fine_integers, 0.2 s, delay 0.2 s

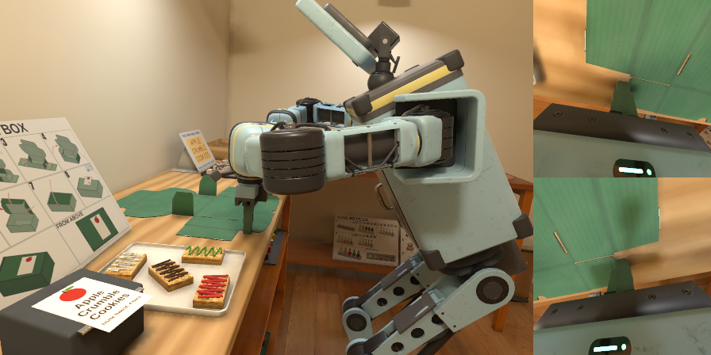R 438 -183 12, 0 -2 -100, 0 -100 2, 0. L 439 191 12, 0 1 -100, -1 -100 -1, 0. Base. Camera 288 994 326, 13 -97 -22, -99 -15 5
43816,-18276,1210,31256,20,-34,0,43885,19061,1212,-31288,142,18,0,0,0,0

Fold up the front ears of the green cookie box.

43800,-17571,2728,31347,78,-70,0,43841,18281,2719,-31383,250,41,40,0,-2,-1
